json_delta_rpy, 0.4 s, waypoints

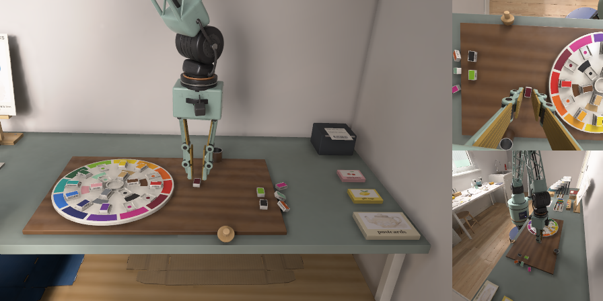R 742 -118 60, 0 0 -100, -57 82 0, 26. Base. Camera 68 -699 566, 72 53 -45, 61 -79 5

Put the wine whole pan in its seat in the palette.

{"arm": {"position": {"x": -0.6, "y": 1.8, "z": -18.4}, "rotation": {"roll": 0.0, "pitch": 0.0, "yaw": -1.3}}, "base": {"forward": -0.1, "left": 0.2, "turn_left": 0.0}}
